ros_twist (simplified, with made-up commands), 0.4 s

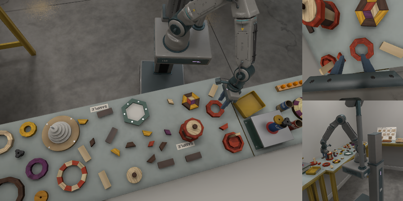R 477 217 119, 29 -11 -95, -95 3 -30, 46. Base. Camera 857 -223 1097, -37 6 -93, 0 100 6

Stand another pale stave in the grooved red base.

twist: {linear: {x: -0.176, y: -0.010, z: -0.030}, angular: {x: -0.90, y: 0.07, z: 1.26}}
gripper: {position: 0.046}
cmd_vel: {linear: {x: 0.000, y: 0.000}, angular: {z: 0.000}}
